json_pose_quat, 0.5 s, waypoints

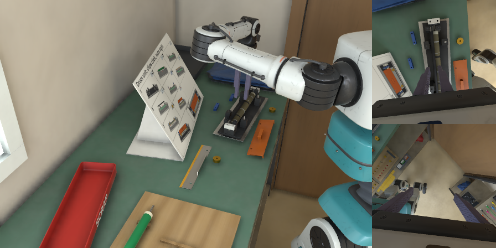R 290 -331 321, 0 0 -100, 0 -100 0, 128. L 511 208 90, 1 0 -100, -62 -78 -1, 24. Base. Camera -620 752 782, 80 -24 -55, -28 -96 1
{"right": {"position": [0.290, -0.331, 0.321], "rotation": [0.000, -1.000, 0.001, 0.000], "gripper": 0.128}, "left": {"position": [0.511, 0.208, 0.090], "rotation": [0.002, -0.944, 0.331, -0.003], "gripper": 0.024}, "base": [0.000, 0.000, 0.000]}

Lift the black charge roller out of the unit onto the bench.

{"left": {"position": [0.506, 0.208, 0.083], "rotation": [-0.001, -0.936, 0.352, 0.000]}}
